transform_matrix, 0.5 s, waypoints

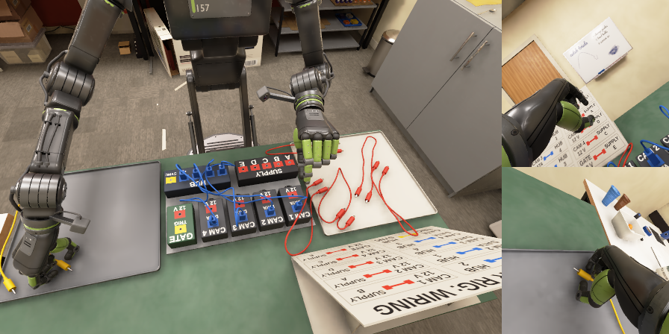R 585 -468 0, 0 0 -100, 79 -61 0, 13, tips 17 27 106, 17 66 107, 6 44 75, -10 40 66, -21 39 59. L 569 99 229, 71 -15 -68, -66 17 -73, 12, tips 15 -27 124, 15 -66 125, 6 -43 74, -10 -41 66, -21 -39 59. Base. Camera 792 -79 625, -54 16 -82, 21 98 5
right matrix: 0.607 0.795 0.002 0.585 0.795 -0.607 0.002 -0.468 0.003 0.000 -1.000 0.000; gripper: 0.013; thumb: 0.017 0.027 0.106; index: 0.017 0.066 0.107; middle: 0.006 0.044 0.075; ring: -0.010 0.040 0.066; little: -0.021 0.039 0.059
left matrix: -0.226 -0.663 0.714 0.569 -0.974 0.166 -0.154 0.099 -0.017 -0.730 -0.683 0.229; gripper: 0.012; thumb: 0.015 -0.027 0.124; index: 0.015 -0.066 0.125; middle: 0.006 -0.043 0.074; ring: -0.010 -0.041 0.066; little: -0.021 -0.039 0.059
base: 0.000 0.000 0.000

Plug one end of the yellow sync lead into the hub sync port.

right matrix: 0.607 0.795 -0.002 0.584 0.795 -0.607 0.004 -0.467 0.002 -0.004 -1.000 -0.002; gripper: 0.005; thumb: 0.017 0.032 0.106; index: 0.018 0.059 0.107; little: -0.022 0.040 0.059
left matrix: -0.226 -0.663 0.713 0.569 -0.974 0.165 -0.155 0.098 -0.015 -0.730 -0.683 0.229; gripper: 0.013; middle: 0.006 -0.043 0.075; ring: -0.010 -0.041 0.065; little: -0.021 -0.039 0.058
